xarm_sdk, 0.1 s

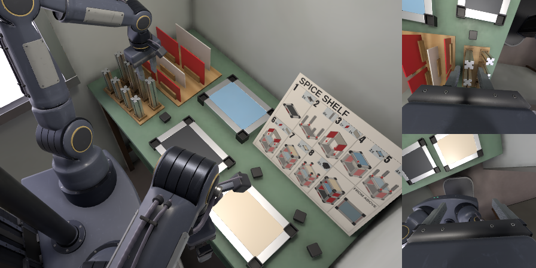R 262 -179 1147, 0 0 -100, 0 -100 0, 110. L 343 402 969, 0 0 -100, -94 -34 0, 42. Base. Camera 211 -342 1746, 22 49 -85, 92 -40 0
right.set_servo_cartesian([261.7, -179.4, 1147.1, 179.9, 0.1, 0.0])
right.set_gripper_position(850)
left.set_servo_cartesian([342.9, 401.8, 968.6, 179.9, 0.1, -69.9])
left.set_gripper_position(322)
base.move(0.0, 0.0, 0.0)

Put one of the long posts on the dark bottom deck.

right.set_servo_cartesian([261.7, -179.2, 1147.1, 179.9, 0.0, 0.0])
left.set_servo_cartesian([343.4, 398.9, 961.0, 180.0, 0.1, -69.9])
base.move(0.1, 0.2, 0.0)
